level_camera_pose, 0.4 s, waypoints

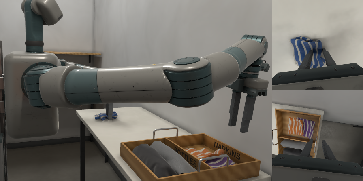R 347 236 832, -4 100 8, 40 9 -91, 42. L -155 428 1592, -1 100 2, 37 3 -93, 45. Base. Camera 445, 1 16 99, 100 -4 0
R587559458496600508540509409042 L461607648499600502537503407045 B500500500

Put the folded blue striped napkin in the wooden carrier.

L461607648499600502537503407048
